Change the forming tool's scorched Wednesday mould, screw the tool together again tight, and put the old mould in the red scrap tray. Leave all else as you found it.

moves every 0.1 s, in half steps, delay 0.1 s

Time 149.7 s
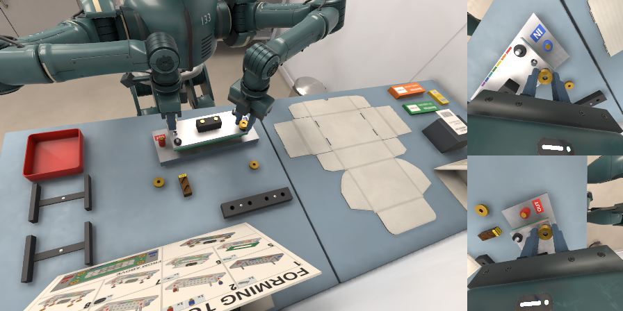C556 R471626357500600499480501598027e398576338 L523624362501600500576499435027e572566418

R504500500504620502500 L500500498502622502500
R504500500504620500500 L500500498502622502500e505520493
R504500500504622500500 L500500498502624500500
R504500500502622500500 L500500498500622500500
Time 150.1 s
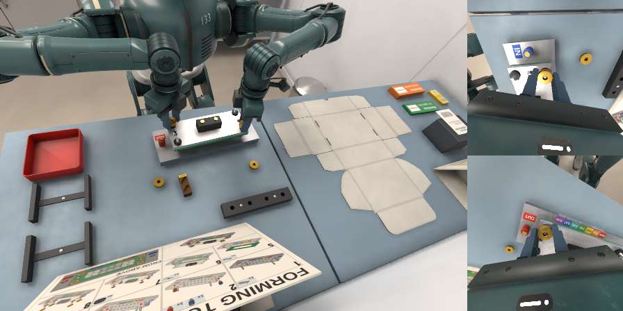C556 R471626357499600500563501578027e398571340 L523624362500600500497500400028e573571417

R502500500502622502500e495476511 L500500498500622502500
R502500502502620502500 L502500498500624500500
R502500502502624500500 L500500498498624500500e504516498
R504500502502622500500 L500500498500620500500
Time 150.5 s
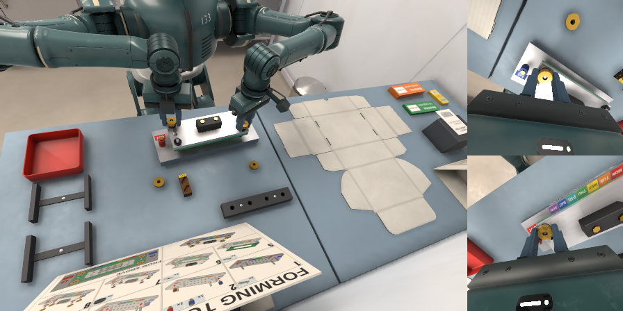C556 R471626357499600500600501501026e397567342 L523624362500600500421500439027e575576415

R504500500502610500500e501476512 L500500500500610500500
R502500498502590500500 L500500500500588500500
R502500498502554500500 L500500500500554500500
R502500500500522500500 L500502500500522500500
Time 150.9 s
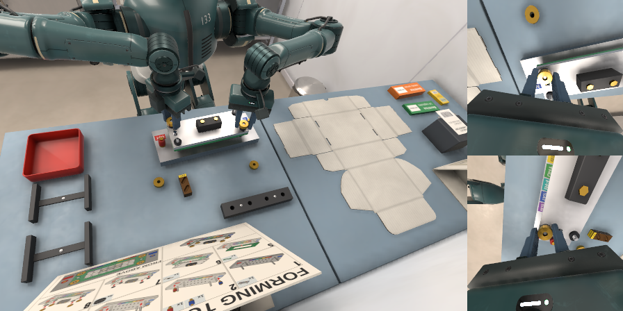C556 R471626357500600500573500431027e397562344 L523624361500600499401500511028e575579415

hold
R502500498500502500500
hold
L500502500502500500510
L500502500502496500500
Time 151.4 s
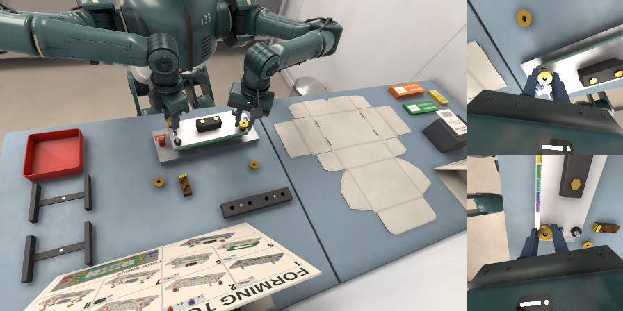C556 R471626357500600500566500425027e397562345 L523624361500600499402500520027e575579415

L502500500500486500500
L502500500500458500500
L500500500500426500500
L500500498500404500500e496480504
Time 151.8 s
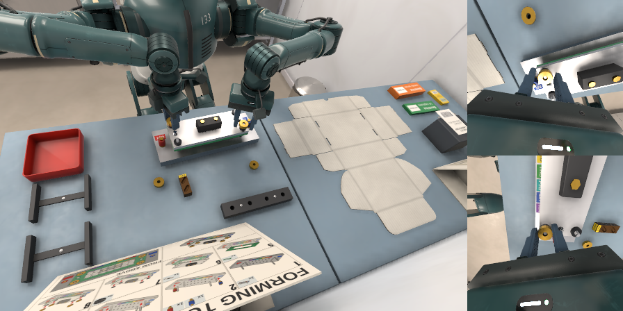C556 R471626357500600500566500425027e397562344 L523625362500600500400500505037e575579415

L500500500498394500500
L500500500498390500500
L500500500500390500500
L500500500500400500500e494480503
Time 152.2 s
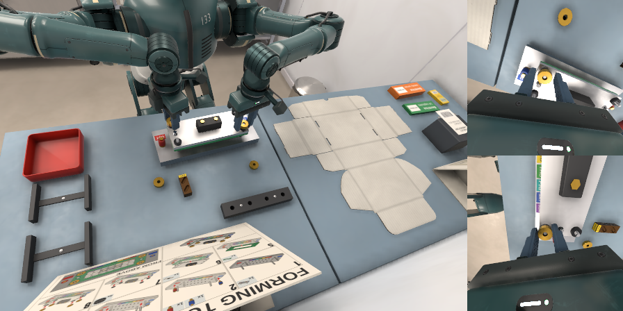C556 R471626357500600500566500425027e397562345 L523624362500600499424500435037e575575416

L500500500500420500479
L500500500500458500500
L502500498500498500500
L500500498500542500500
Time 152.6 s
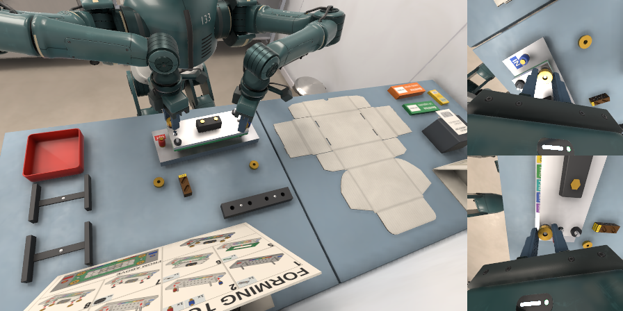C556 R471626357500600500566500425027e397562344 L523625362500600500471500404027e574572416

L500500498500576500500
L500500498500600500500
L502500498500612500500e504516498
L500500498500616502500
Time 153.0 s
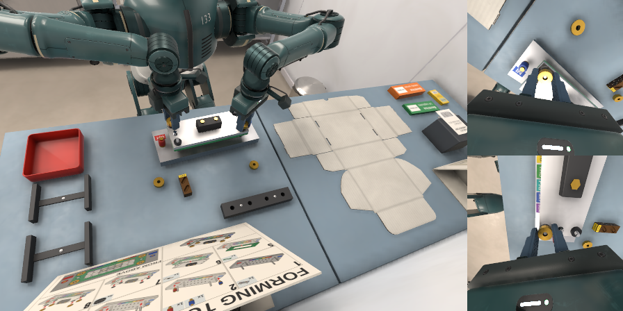C556 R471626357500600500566500425027e397562344 L523624362501600500431500428027e574575415

L500500500500616500500
L500500500500602500500
L500500500500582500500e500508496
L500500500500550500500
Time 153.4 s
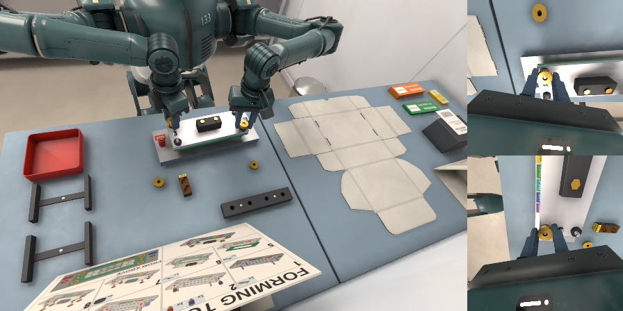C556 R471626357500600500566500425027e397562345 L523624361500600499400500498028e575579415

L500500500500520500500
hold
hold
R502500498500500500510 L500500500500502500510
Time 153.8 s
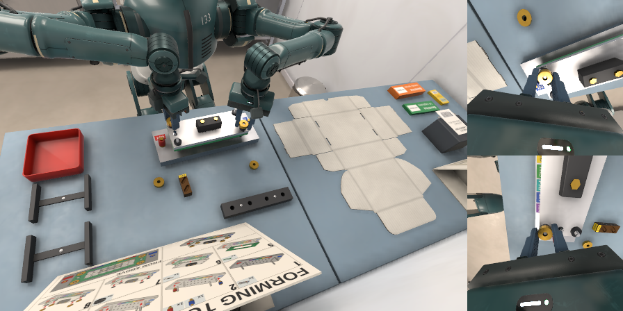C556 R471626357500600500566500425027e397562344 L523624361500600499402500520027e575579415

hold
hold
L502502498
R502500496
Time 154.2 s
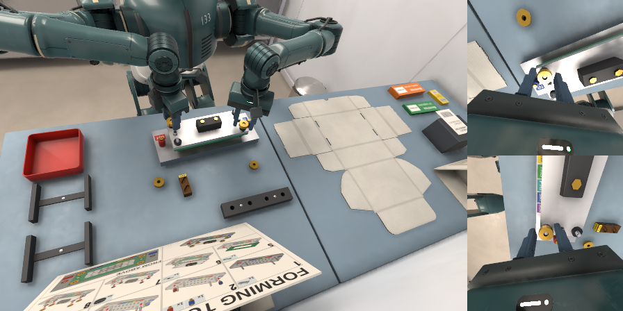C556 R471626357500600501565500424036e397562345 L523624362500600499402500521037e575579415

R502496496 L500498500
R502490496 L500494500
R503478494 L500486500
R503470492498496498500 L502480498500496500500
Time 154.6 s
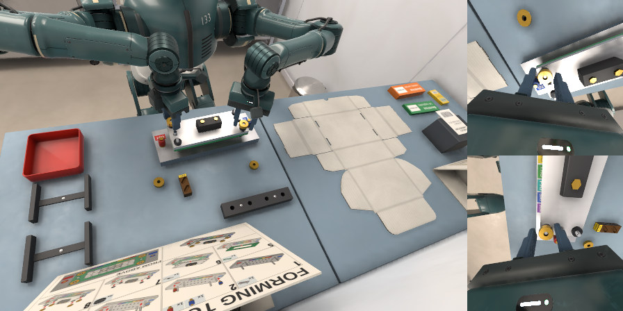C556 R471625357500600501565501424036e397562345 L523624362500600499402500521037e575579415

R502470484498482498500 L503476494500476500500
R497474476498464498500 L505476489500454500500
R496484466498446498500 L506480483500432500500
R495494456498434498500e493518493 L509488477500416500500e487478495
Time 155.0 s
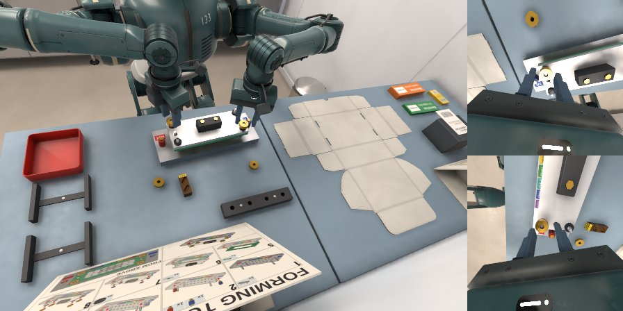C556 R471619354500600500575500433037e396561345 L524619360500600499400500503037e574576415

R496500444498430500500e493518493 L514494466500408500500
R493500438498430500500 L518498462500406500503
R493500438498430498500 L519502458500408500500
R495500438498428498504 L521506455500408500500
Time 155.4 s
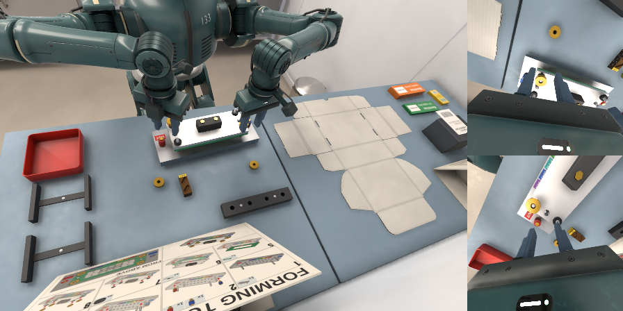C556 R470618343500600500597500478037e395566343 L527617354500600500419500442040e571573413

R495504438498428498500 L519514456500408500500
R493510438498428500503 L519522458498408498503
R493522442498430500500 L516530464498410498500e484500484
R494530446498428498500 L513534470500408500500e486502487
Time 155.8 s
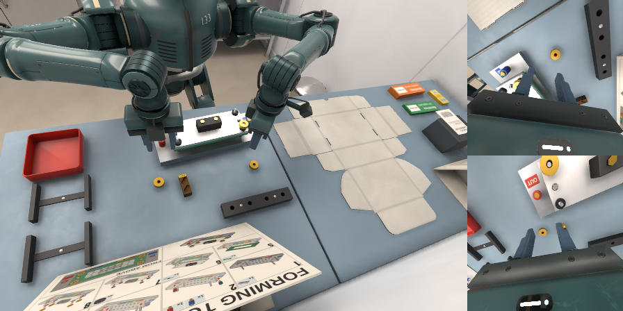C556 R469619330500600501595500530043e395571341 L531620344500600500474500403043e567573409

R497538456498430498500 L509534477500408500500e491506491
R498540466498430498504 L508532483498408498505e495508493
R499536478498430498500 L505526489498408498500e495502494
R498530486498430498500 L503522492498410500500e496498496
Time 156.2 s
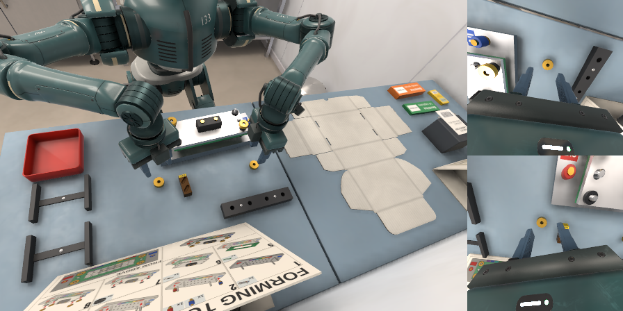C556 R469627320500600501568500574047e395577339 L533627339500600500541500409048e565574406

R499520492498440500500 L501514494500424500500
R500512496498454500500 L502508498500442500500
R500504498500474500500 L502502500500466500500
R500502500500492500500
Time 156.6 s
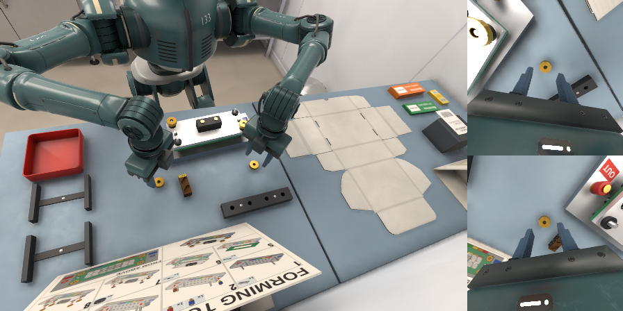C556 R468631318500600500529500596047e395581338 L534631338500600501584500445048e564574406

L500500500
hold
R498502500 L500502500498500500497
R498512500 L500512500
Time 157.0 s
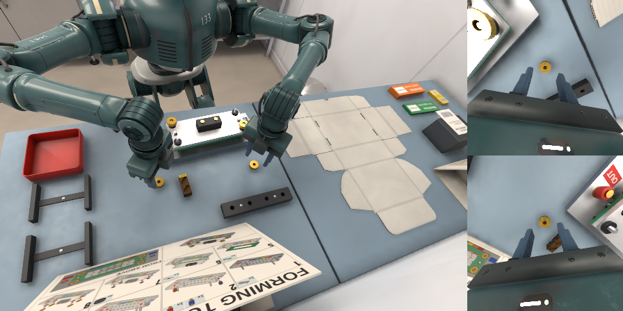C556 R468632318500600500526500597047e395581338 L534631338500600501586500450048e564574406

R496526500500500500496 L500526502
R496540500e496512498 L500542502
R496546500500500498497e496514498 L500548502500500500496
R498538500e496514498 L500538502
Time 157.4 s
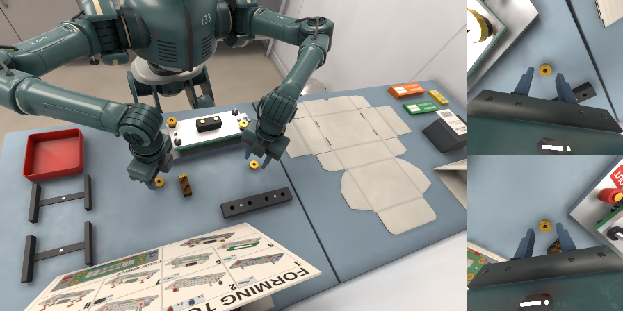C556 R468637318500600500526500597043e395583337 L534636338500600500587500450045e565576406

R500526500e500510498 L500524500
R500510500e500500500
Re502498500
hold
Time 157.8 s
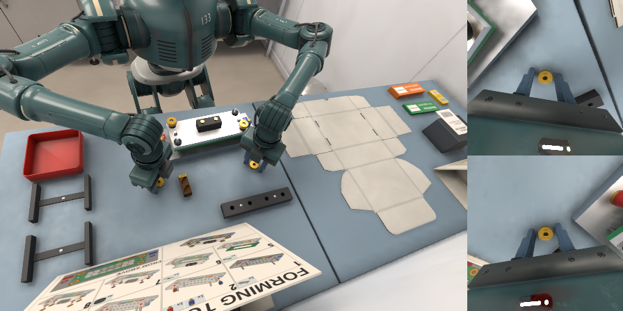C556 R467643318500600500526500597040e394584337 L534642338500600500587500450041e566579405

R500500500500500500475 L500500500500500500475
hold
hold
hold
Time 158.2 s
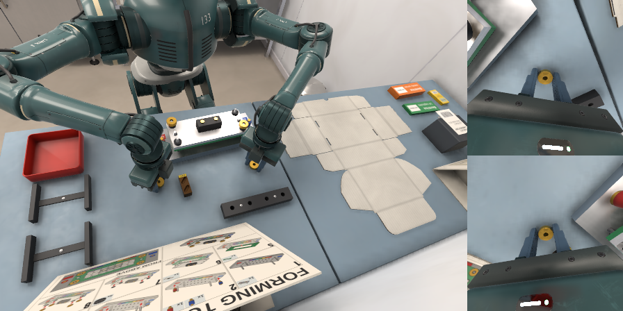C556 R467643318500600500526500597028e394584337 L534642338500600500587500450028e566579405

hold
hold
R500496500 L500494500
R500490500500496500500 L500488500500498500500
R500482500500478500500 L500474500498484500500
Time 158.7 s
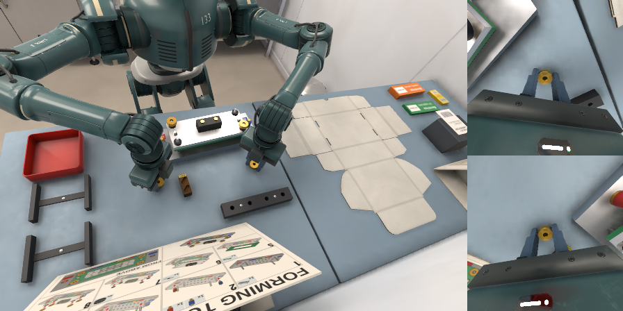C556 R467642318500600500525500597027e394584337 L534641338500600500587500450027e566578405

R500474500498456500500 L500464500500466500500
R502464500498434500500 L500452500500450500500
R500454500498418500500 L498440500500440500500
R500448500500412498500 L497436508500436500500
